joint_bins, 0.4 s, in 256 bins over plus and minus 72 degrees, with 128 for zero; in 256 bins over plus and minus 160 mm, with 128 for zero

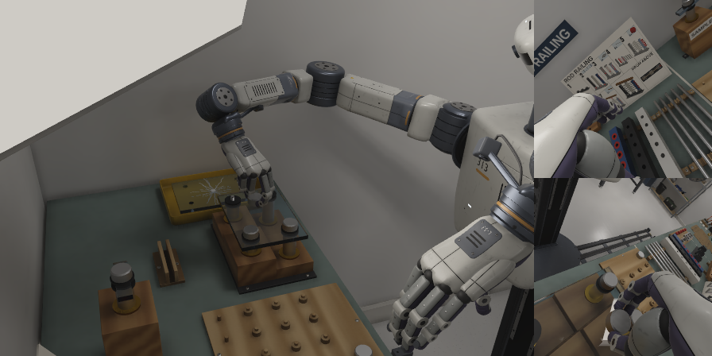R joints 99 54 -94 79 132 -94 -88, 521 -282 962, 1 1 -100, -44 90 1, 26, tips 15 27 124, 24 68 125, 7 68 125, -10 43 56, -22 42 51. L joints 107 68 -62 116 87 -101 46, 460 305 1135, 0 0 -100, -100 0 0, 96, tips 15 12 123, 21 -106 124, 4 -106 125, -13 -107 122, -28 -104 102. Torso joints 592. Base. Camera 798 692 1596, -26 -83 -50, -96 30 0

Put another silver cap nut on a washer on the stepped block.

138 111 102 99 125 100 61 30 128 128 128 128 128 128 128 128 128 128 128 128 128 128 128 128 128 128 128 128 128 128 255 128 128 128 128 128 128 128 128 128 128 128 128 128 128 128 128 128 128 128
